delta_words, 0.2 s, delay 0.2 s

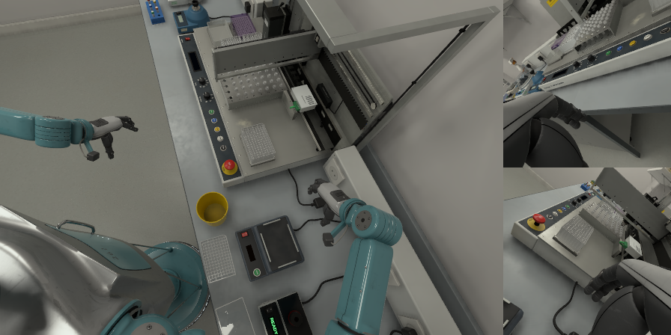R 226 666 176, -4 100 -4, -22 3 97, 80, tips 15 -1 125, 21 94 125, 4 94 125. L -385 713 396, 0 100 0, -44 0 -90, 96, tips 15 12 123, 21 -106 124, 4 -106 125. Camera 856, 5 91 40, 100 -5 0

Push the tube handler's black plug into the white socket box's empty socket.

R down 1 tipaway 0 open 1t500500500i500500500m500500500 L down 21
